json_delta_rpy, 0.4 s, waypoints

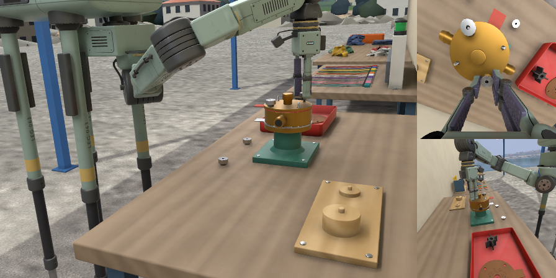R 698 48 171, 0 0 -100, -45 89 0, 23. Base. Camera 900 -967 350, -41 86 -29, 91 42 -5

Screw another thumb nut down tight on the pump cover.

{"arm": {"position": {"x": 0.2, "y": 0.2, "z": -3.8}, "grip": 0.15}, "base": {"forward": 0.2, "left": 0.0, "turn_left": 0.0}}
